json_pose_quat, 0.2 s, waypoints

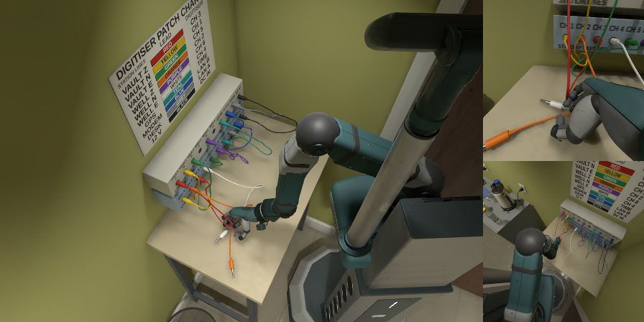R 73 520 865, -44 42 -79, 70 72 0, 11, tips 17 28 106, 17 66 107, 6 43 74. Base. Camera -418 452 2004, 57 2 -82, -3 -100 -4
{"arm": {"position": [0.073, 0.520, 0.865], "rotation": [0.297, -0.356, -0.878, -0.121], "gripper": 0.011, "thumb": [0.017, 0.028, 0.106], "index": [0.017, 0.066, 0.107], "middle": [0.006, 0.043, 0.074]}, "base": [0.000, 0.000, 0.000]}

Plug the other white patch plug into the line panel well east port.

{"arm": {"position": [0.078, 0.535, 0.865], "rotation": [0.296, -0.359, -0.877, -0.123], "gripper": 0.012}}
